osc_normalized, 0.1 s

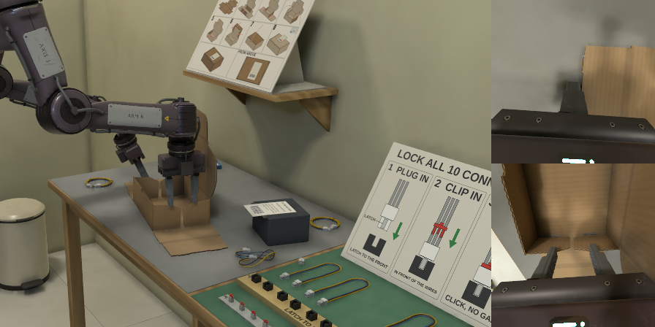R 456 -138 882, 1 -1 -100, 100 -2 1, 52. L 470 261 817, 41 -1 -91, -5 -100 -1, 0. Base. Camera -37 -1549 1452, 41 86 -30, 91 -42 3

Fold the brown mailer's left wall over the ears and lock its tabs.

[0.000, 0.000, 0.000, 0.000, 0.000, 0.000, 0.03, -0.001, -0.009, 0.001, 0.000, 0.000, 0.000, 1.00, 0.000, 0.000, 0.000]
